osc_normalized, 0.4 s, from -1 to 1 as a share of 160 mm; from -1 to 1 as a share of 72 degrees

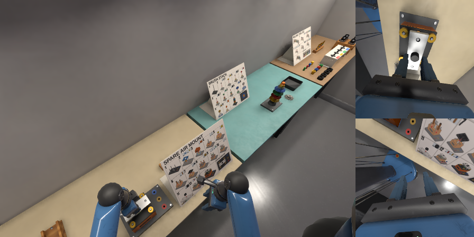R 302 -152 1013, 5 30 -95, 95 -31 -5, 44. L 325 153 986, 9 -14 -99, 84 54 0, 34. Base. Camera 109 -9 1765, 67 -7 -74, -11 -99 0

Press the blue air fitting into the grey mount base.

[0.000, 0.000, 0.000, 0.000, 0.000, 0.000, 0.07, 0.325, 0.028, 0.090, -0.013, 0.033, -0.115, 0.28, 0.000, 0.000, 0.000]
